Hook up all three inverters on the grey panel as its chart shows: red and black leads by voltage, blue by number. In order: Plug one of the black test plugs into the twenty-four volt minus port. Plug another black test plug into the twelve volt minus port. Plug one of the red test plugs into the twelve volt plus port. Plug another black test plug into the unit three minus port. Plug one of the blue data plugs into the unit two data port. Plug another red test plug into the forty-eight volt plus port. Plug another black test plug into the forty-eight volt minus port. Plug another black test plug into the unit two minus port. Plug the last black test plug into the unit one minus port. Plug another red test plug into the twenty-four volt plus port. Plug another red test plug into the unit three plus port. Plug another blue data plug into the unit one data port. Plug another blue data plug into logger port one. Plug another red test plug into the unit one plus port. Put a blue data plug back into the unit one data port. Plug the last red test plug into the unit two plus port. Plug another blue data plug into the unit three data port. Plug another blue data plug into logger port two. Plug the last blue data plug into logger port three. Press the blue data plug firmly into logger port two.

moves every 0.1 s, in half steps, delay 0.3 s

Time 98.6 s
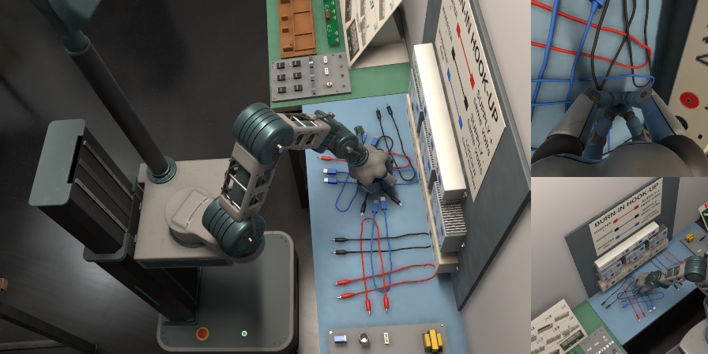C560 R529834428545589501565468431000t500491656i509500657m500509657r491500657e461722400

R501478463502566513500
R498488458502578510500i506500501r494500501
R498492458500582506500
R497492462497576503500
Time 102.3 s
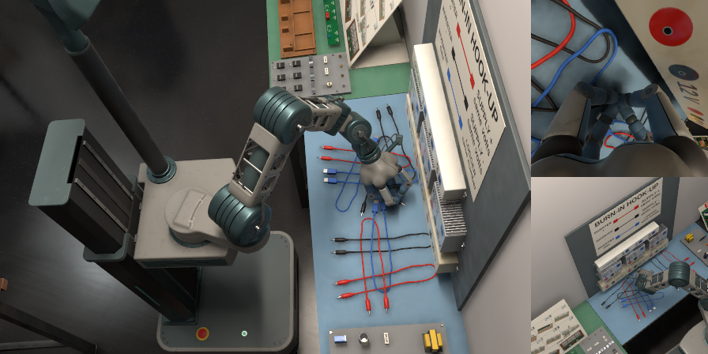C560 R534838415539584463489464407005t500485652i508500650m500509650r488500652e470731417

R500482500
R500470500
R499464499
R500466500
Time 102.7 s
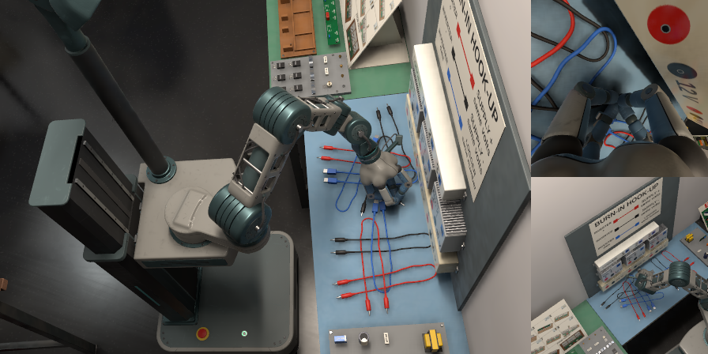C560 R534837415539584463489464407005t500485652i508500650m500509650r488500652e469730416

R500476500
R500488500
hold
hold
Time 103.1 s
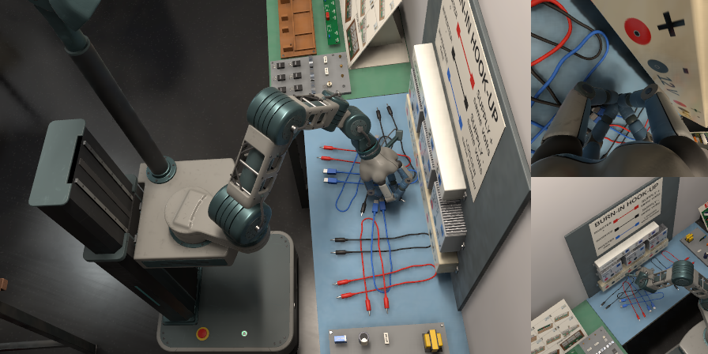C560 R534831415539584463489464407005t500485652i508500650m500509650r488500652e467727413

R492494512499496499500
R480484525500490497500
R463468547500482497500
R451458563500474497500
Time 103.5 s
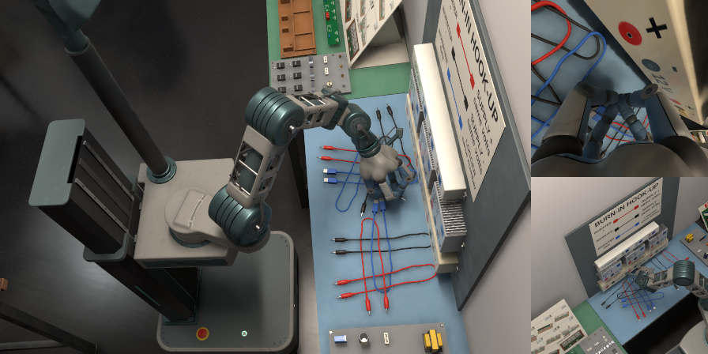C560 R534830415539584463489464407005t500485652i508500650m500509650r488500652e466726414

R440450578498470496500
R437448584497468494500
R450456587497464492500
R473470589495460490500
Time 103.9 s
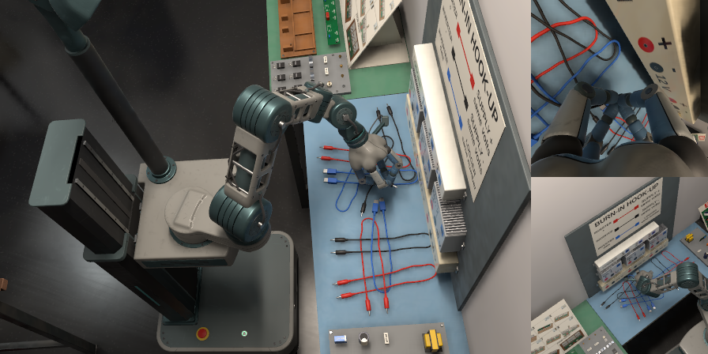C560 R526823426547583469503464407005t500485652i508500650m500509650r488500652e456721413

R506492589492458488500
R533508592491456486500
R552520580489458485500
R560522562492464485500
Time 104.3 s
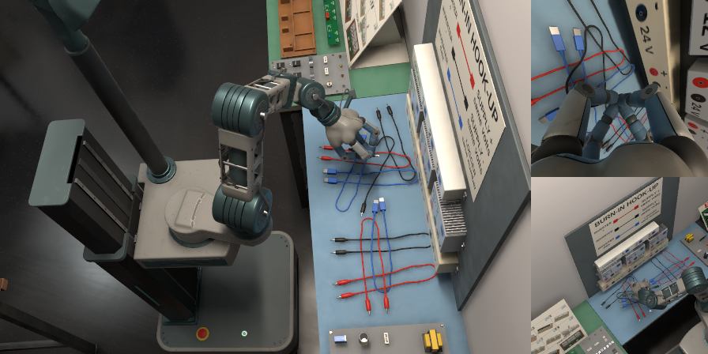C560 R518814445559579481525460412005t500485652i508500650m500509650r488500652e450719417

R558518537494476489500
R552514520497484492500
R539510508
R527506500500496497500
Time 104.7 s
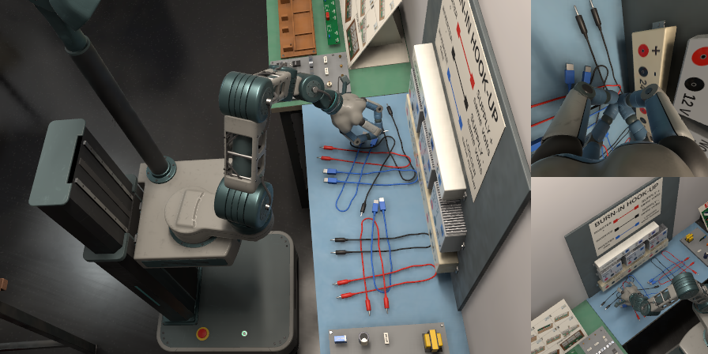C560 R529818460570571494543451424005t500485652i508500650m500509650r488500652e455724426

R515502498
hold
hold
hold
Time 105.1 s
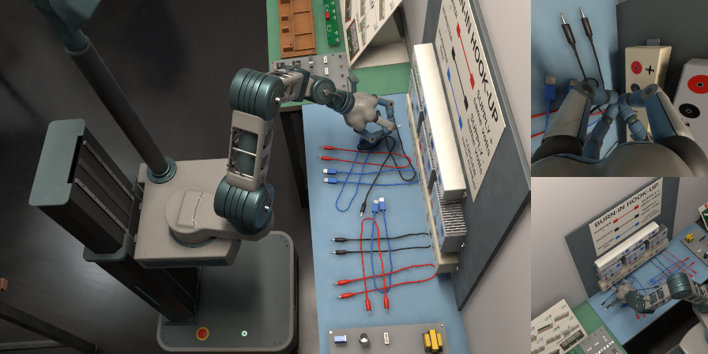C560 R536820462572569496546448427005t500485652i508500650m500509650r488500652e458726428

hold
R510500504502502507500
R520498505502506513500
R521498503502506510500
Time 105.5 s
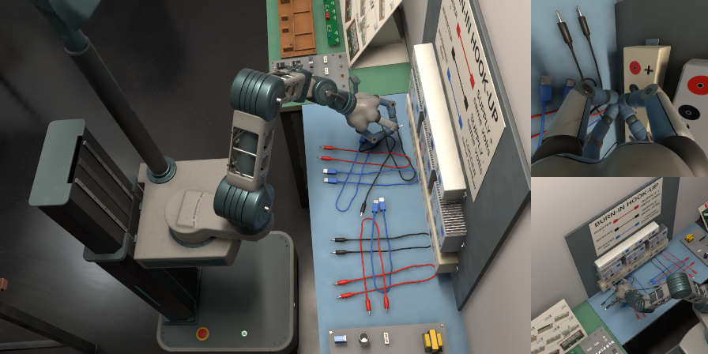C560 R536820462572569496546449427005t500485652i508500650m500509650r488500652e458726428

R514498502502502507500
R510498501
R508498500
R506498500500500508500
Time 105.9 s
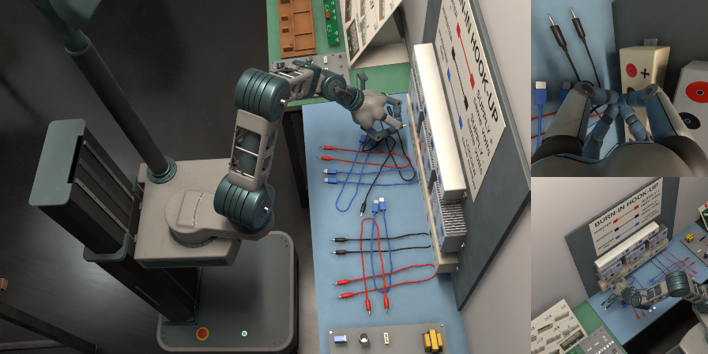C560 R540820463567574495547453425005t500485652i508500650m500509650r488500652e461726427

R506494500502500518500
R507490498503500524500
R506490500501500523500
R506488503501500514500
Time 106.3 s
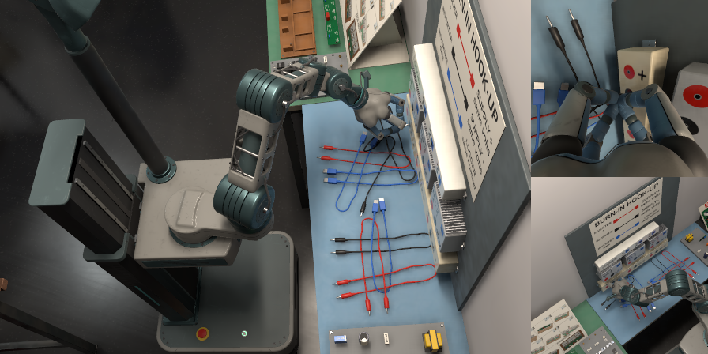C560 R541819463562578496550456425005t500485652i508500650m500509650r488500652e462726426

R503488503
R504490501
R504496498
hold
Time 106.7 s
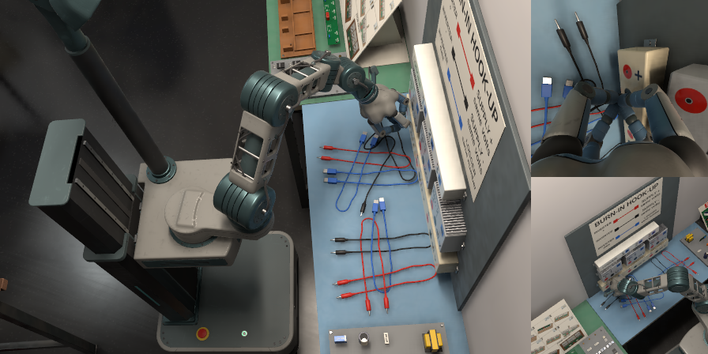C560 R542817463553585496555463425005t500485652i508500650m500509650r488500652e464725424

R504500498
R506500500
R506498503
R506498503501500496500
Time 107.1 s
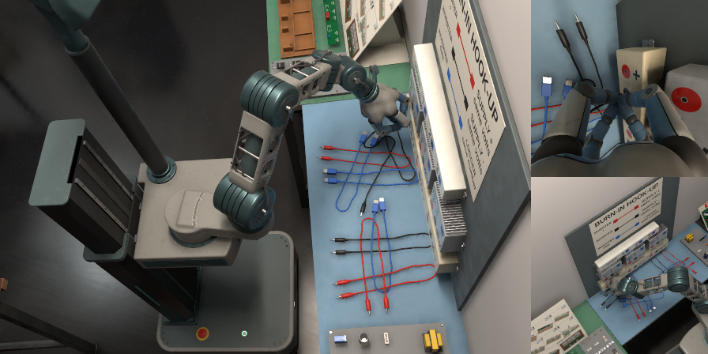C560 R542817463553585496555463425005t500485652i508500650m500509650r488500652e464725424

R506496500500500492500
R506496500499500489500
R506498500499500489500
hold
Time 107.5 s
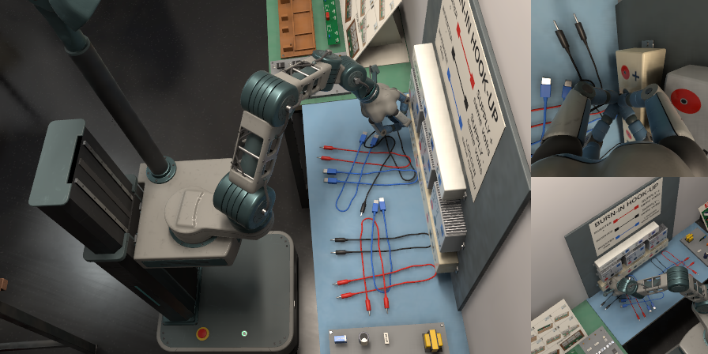C560 R542817463554584496554462425005t500485652i508500650m500509650r488500652e464725424

R503496500501500496500
R503496500
hold
hold
